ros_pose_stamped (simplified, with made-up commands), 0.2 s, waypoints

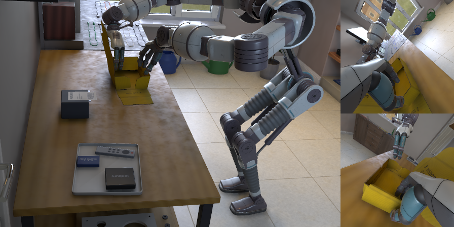R 765 -170 804, 0 9 -100, 1 100 9, 44, tips 22 26 153, 30 90 155, 6 90 154. L 667 39 876, 35 -8 -93, -8 99 -11, 42, tips 22 -27 153, 29 -89 154, 6 -89 154. Base. Camera 1028 1817 1633, -24 -85 -48, -97 22 9
right_pose: {position: {x: 0.7646, y: -0.1704, z: 0.8041}, orientation: {x: -0.007, y: -0.999, z: -0.045, w: 0.001}}
right_gripper: {position: 0.0435}
right_thumb: {thumb_x: 0.0215, thumb_y: 0.0260, thumb_z: 0.1531}
right_index: {index_x: 0.0298, index_y: 0.0897, index_z: 0.1546}
right_middle: {middle_x: 0.0058, middle_y: 0.0901, middle_z: 0.1541}
left_pose: {position: {x: 0.6667, y: 0.0387, z: 0.8763}, orientation: {x: -0.048, y: 0.982, z: -0.049, w: 0.174}}
left_gripper: {position: 0.0423}
left_thumb: {thumb_x: 0.0216, thumb_y: -0.0266, thumb_z: 0.1529}
left_index: {index_x: 0.0295, index_y: -0.0894, index_z: 0.1543}
left_middle: {middle_x: 0.0058, middle_y: -0.0893, middle_z: 0.1544}
base: {forward: 0.0000, left: 0.0000, turn_left: 0.000}

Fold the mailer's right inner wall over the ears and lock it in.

right_pose: {position: {x: 0.7649, y: -0.1707, z: 0.8036}, orientation: {x: -0.007, y: -0.999, z: -0.045, w: 0.001}}
right_gripper: {position: 0.0411}
right_thumb: {thumb_x: 0.0219, thumb_y: 0.0279, thumb_z: 0.1534}
right_index: {index_x: 0.0298, index_y: 0.0891, index_z: 0.1544}
right_middle: {middle_x: 0.0058, middle_y: 0.0886, middle_z: 0.1543}
left_pose: {position: {x: 0.6692, y: 0.0390, z: 0.8665}, orientation: {x: -0.043, y: 0.980, z: -0.049, w: 0.190}}
left_gripper: {position: 0.0406}
left_thumb: {thumb_x: 0.0216, thumb_y: -0.0286, thumb_z: 0.1529}
left_index: {index_x: 0.0295, index_y: -0.0884, index_z: 0.1543}
left_middle: {middle_x: 0.0058, middle_y: -0.0873, middle_z: 0.1544}
